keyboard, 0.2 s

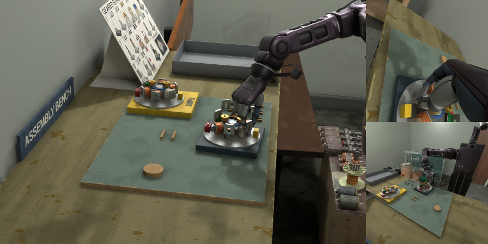R 182 651 1377, -1 100 0, -71 0 -71, 12, tips 13 21 105, 13 54 105, 6 38 52, -9 35 47, -18 35 43. Base. Camera 734, 1 43 90, 100 -3 0

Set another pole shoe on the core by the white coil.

> f3 x12
